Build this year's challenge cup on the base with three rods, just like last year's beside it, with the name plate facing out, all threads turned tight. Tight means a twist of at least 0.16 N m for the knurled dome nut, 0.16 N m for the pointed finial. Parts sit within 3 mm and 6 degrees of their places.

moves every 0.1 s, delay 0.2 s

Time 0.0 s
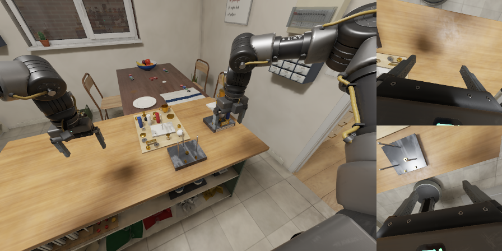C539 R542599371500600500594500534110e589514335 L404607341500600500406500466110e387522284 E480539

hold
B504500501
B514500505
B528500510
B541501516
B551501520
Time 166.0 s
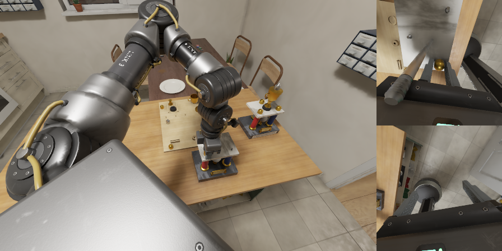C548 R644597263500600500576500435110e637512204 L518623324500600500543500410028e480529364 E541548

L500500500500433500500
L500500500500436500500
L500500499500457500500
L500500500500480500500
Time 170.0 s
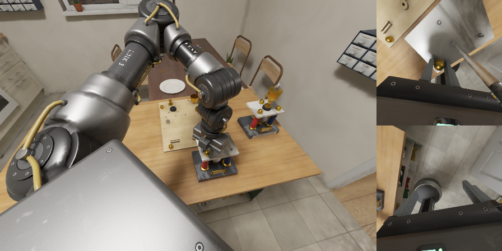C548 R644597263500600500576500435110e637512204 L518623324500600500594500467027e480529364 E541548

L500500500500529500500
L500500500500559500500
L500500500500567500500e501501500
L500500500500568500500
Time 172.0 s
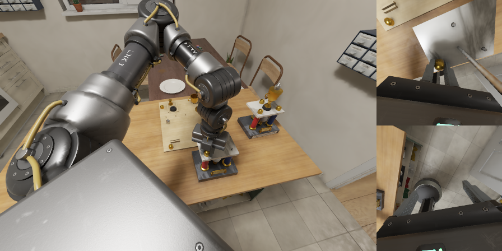C548 R644597263500600500576500435110e637511204 L518623324500600500577500436023e480529364 E541548

L500500500500568500500
L500500500500568500500
L500500500500559500510e500500500
L500500500500518500504
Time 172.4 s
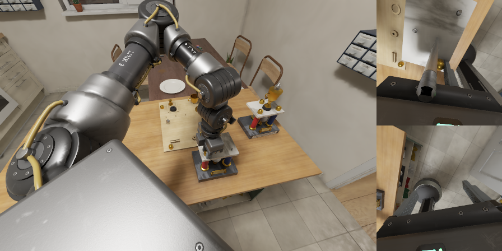C548 R644597263500600500576500435110e637511204 L518624324500600500509500400023e480530364 E541548

L500500500500471500500
L500500500500440500500
L500500500500433500500e501497499
L500500500500432500500
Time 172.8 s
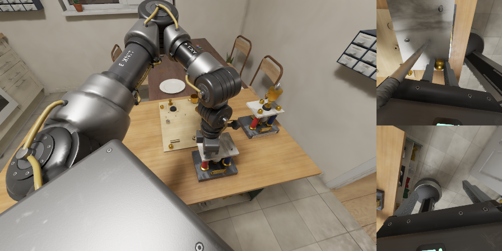C548 R644597263500600500576500435110e637511204 L518623324500600500522500402023e480530364 E541548

L500500500500433500500
L500500500500432500500e500497499
L500500500500437500500
L500500500500458500500
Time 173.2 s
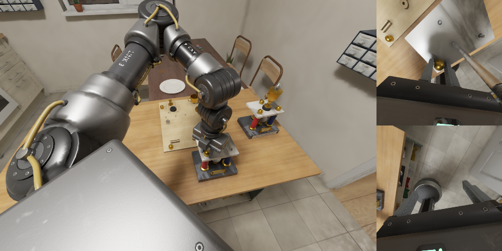C548 R644597263500600500576500435110e637512204 L518624324500600500594500467027e480529364 E541548

L500500499500481500500
hold
hold
hold
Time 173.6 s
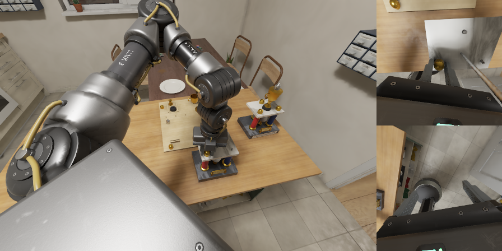C548 R644597263500600500576500435110e637511204 L518624324500600500600500493027e480528364 E541548

L499500500500525500490
L499500500500550500500
L499500500500566500500e500501500
L500500500500567500500
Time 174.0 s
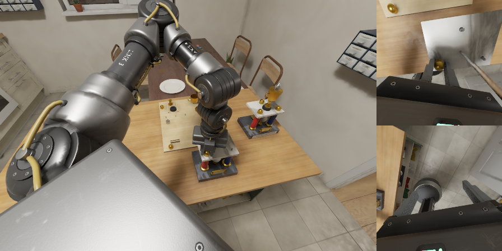C548 R644597263500600500576500435110e637512204 L518624324500600500589500454023e480529364 E541548

L500500500500568500500
L500500500500568500500e500501500
L500500500500568500500
L500500500500559500510
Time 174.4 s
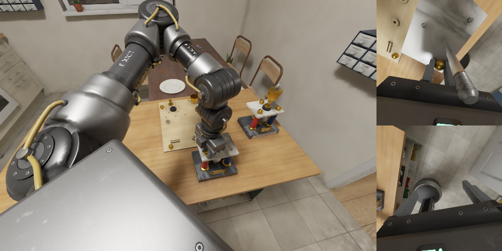C548 R644597263500600500576500435110e637512204 L518624324500600500530500405023e480530364 E541548

L500500500500518500505
L500500500500470500500e501499499
L500500500500440500500
L500499500500434500500
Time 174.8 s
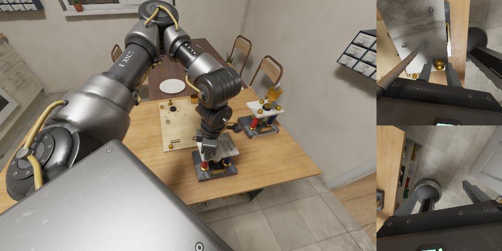C548 R644597263500600500576500435110e637511204 L518624324500600500501500400029e480530364 E541548

L500500499500433500500e501497499
L500500500500432500500
L500500500500432500500
L499500500500441500489
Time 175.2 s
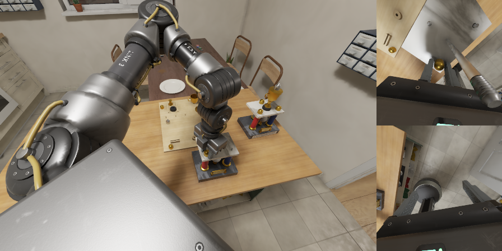C548 R644597263500600500576500435110e637512204 L518624324500600500578500438028e480529364 E541548

L499500500500483500500e501497498
L500500500500529500500
L500500500500560500500
L500500500500567500500
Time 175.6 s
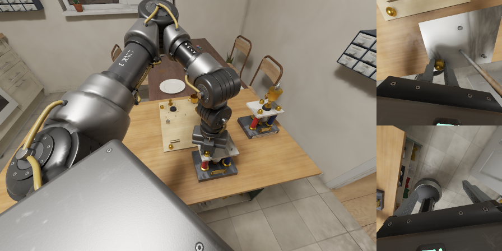C548 R644597263500600500576500435110e637511204 L518624324500600500589500454023e480529364 E541548

L500500500500568500500e501500500
L500500500501568500500
L500500500501567500500
L500500500500559500510
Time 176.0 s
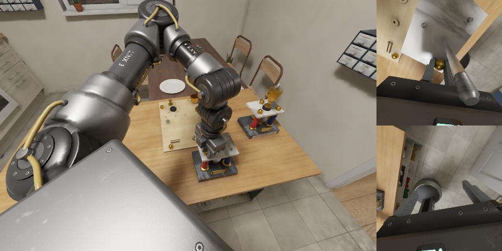C548 R644597263500600500576500435110e637512204 L518624324500600500530500405023e480530364 E541548

L500500500500517500504
L500500500500471500500e500497499
L500500500500441500500
L500499499500433500500
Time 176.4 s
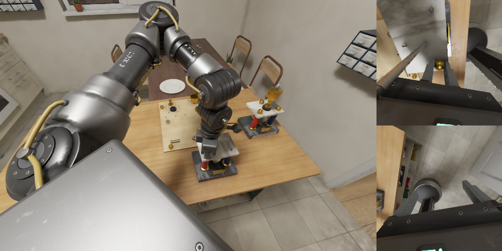C548 R644597263500600500576500435110e637511204 L518624324500600500511500401027e480530364 E541548

L500499499500433500500e501497499
L500500500500432500500
L500500500500433500500
L499500500500441500490
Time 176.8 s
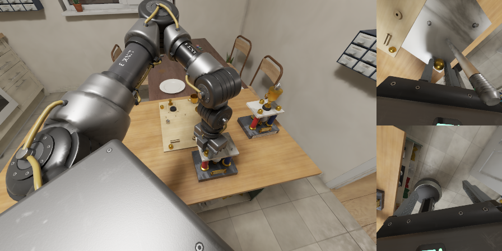C548 R644597263500600500576500435110e637511204 L518624324500600500585500447027e480529364 E541548

L499500500500482500500e500498499
L500500500500529500500
L500500500500559500500
L500500500500567500500e500501500
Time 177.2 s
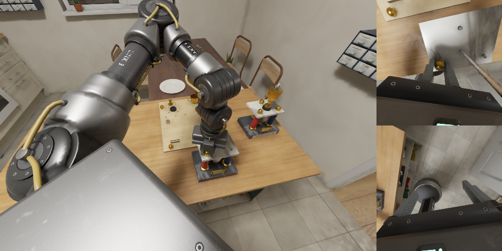C548 R644597263500600500576500435110e637511204 L518624324500600500589500454023e480529364 E541548

L500500500500568500500
L500500500500568500500
L500500500500567500500
L500500500500559500510e501501500
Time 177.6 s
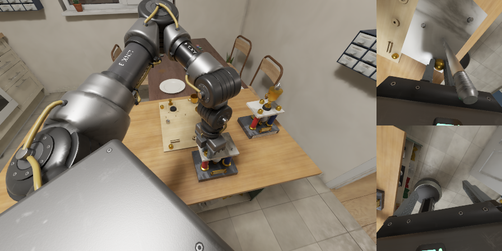C548 R644597263500600500576500435110e637511204 L518624324500600500520500402023e480529364 E541548

L500500500500518500504
L500500500500471500500
L500500499500441500500e501499499
L500500500500433500500
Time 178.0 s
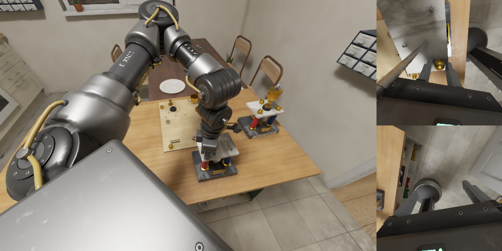C548 R644598263500600500576500435110e637512204 L518624324500600500511500401027e480530365 E541548

L500500500500433500500e501496498
L500500500500432500500
L500499500500433500500
L499500500500440500485
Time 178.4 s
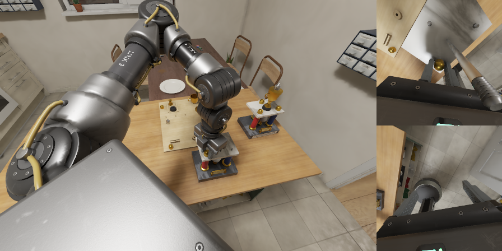C548 R644597263500600500576500435110e637511204 L518624324500600500584500446027e480529364 E541548

L499500500500482500500e501498499
L499500500500529500500
L500500500500560500500
L500500499500566500500e500502500
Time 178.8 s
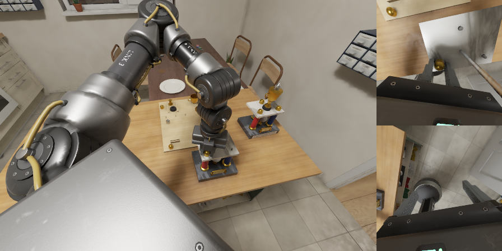C548 R644597263500600500576500435110e637512204 L518624324500600500589500454027e480529364 E541548

L500500500500568500500
L500500500500568500500
L500499500500567500500e500499500
L500499500500559500505
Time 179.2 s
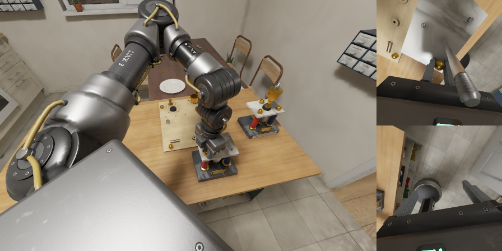C548 R644597263500600500576500435110e637511204 L518624324500600500530500405022e480530364 E541548

L500499500500518500500
L500499500500471500500
L500500500500441500500
L500500500500434500500e500496499
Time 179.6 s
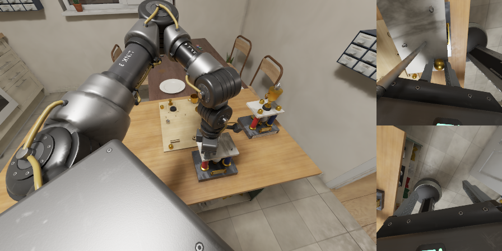C548 R644597263500600500576500435110e637511204 L518623324500600500501500400027e480530364 E541548

L500500500500433500500
L500500500500432500500
L499500499500433500500
L500500500500436500500e501497499
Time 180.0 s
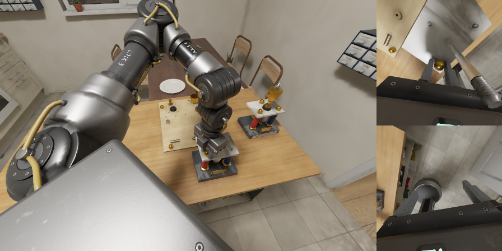C548 R644597263500600500576500435110e637511204 L518624324500600500585500447027e480529364 E541548

L500500500500457500500
L500500500500481501500
hold
L500500500500500500500
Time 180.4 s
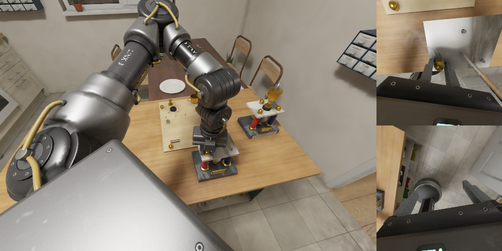C548 R644597263500600500576500435110e637511204 L518624324500600500600500493027e480528364 E541548

L500500500
hold
L500500500500514500485
L500500500500537500500
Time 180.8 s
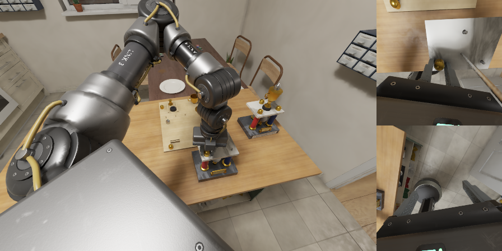C548 R644597263500600500576500435110e637512204 L518624324500600500600500492027e480528364 E541548

L500500500500557500500
L500500500500566500500e500501500
L500500500500567500500
L500500500500568500500
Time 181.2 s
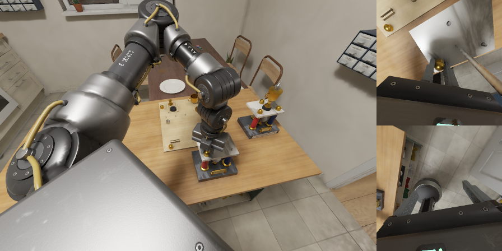C548 R644597263500600500576500435110e637511204 L518624324500600500569500427023e480529364 E541548

L500500500500567500500e501502500
L500500500500567500500
L500500500500540500510
L500500500500493500505
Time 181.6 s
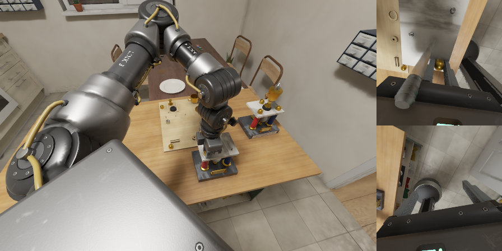C548 R644597263500600500576500435110e637511204 L518624324500600500488500401023e480530364 E541548

L500499500500453500500e500496499
L499499500500436500500
L500500500500433500500
L499500499500432500500e500497499
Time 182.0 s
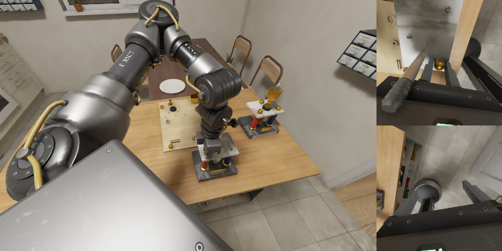C548 R644597263500600500576500435110e637512204 L518624324500600500532500405028e480529364 E541548

L500500500500432500500
L500500500500433500500
L500500500500460500485
L500500500500508500500
